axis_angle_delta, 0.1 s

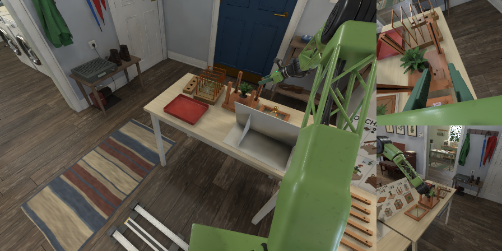R 1035 -65 956, 32 67 -67, 91 -42 0, 40. Base. Camera 19 209 1556, 68 13 -73, 18 -98 0

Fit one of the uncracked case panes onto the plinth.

position: 0.0 0.0 0.9
base: 0.0 0.0 0.0
